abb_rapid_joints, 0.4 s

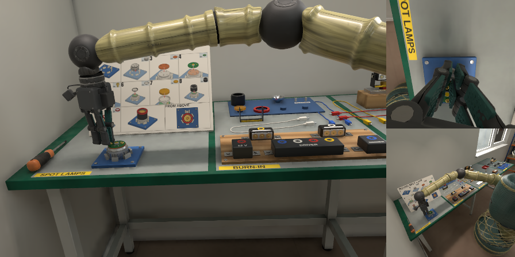R joints 107 -8 71 52 117 84 21, 856 265 65, -1 0 -100, 57 -82 -1, 8. Torso joints 398. Base. Camera 62 479 367, 79 -51 -35, -56 -82 -7
MoveAbsJ [106.7,-8.1,70.6,52.0,117.0,84.0,20.8], vmax, fine, tool0;
g_MoveTo 7.5;
Set_torso [397.6];
Set_base [0.0,0.0,0.0];

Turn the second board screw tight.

MoveAbsJ [107.2,-7.8,69.9,52.2,117.9,83.6,38.0], vmax, fine, tool0;
g_MoveTo 13.7;
Set_torso [396.2];
